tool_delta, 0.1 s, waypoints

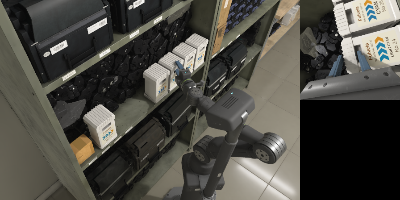R 148 976 1076, -31 0 95, 0 100 0, 46. Camera 1141, 0 76 65, 100 0 0

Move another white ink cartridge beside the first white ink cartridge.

R500500500500500500460
